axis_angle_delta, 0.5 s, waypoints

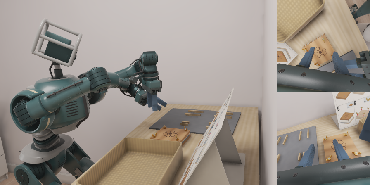R 473 163 147, 88 -10 -45, -12 -99 -1, 50. L 470 54 177, -2 1 -100, -64 77 2, 51. Base. Camera 871 -953 493, -41 89 -22, 91 40 -9

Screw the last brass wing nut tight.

done
